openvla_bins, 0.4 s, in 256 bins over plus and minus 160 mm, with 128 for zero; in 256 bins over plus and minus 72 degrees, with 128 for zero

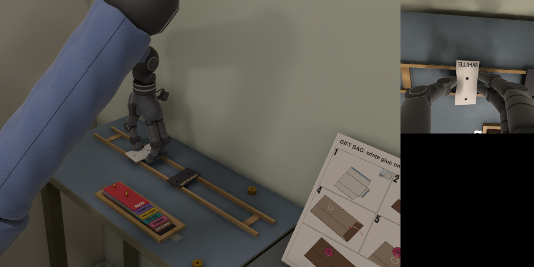R -151 45 1453, -3 88 48, 72 36 -60, 44, tips 0 -34 177, 15 33 178, -15 32 178. Base. Camera 775, 4 -87 -48

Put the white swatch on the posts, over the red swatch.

128 113 117 129 129 129 71 128 128 128 128 128 128 128 128 128 128 128 128
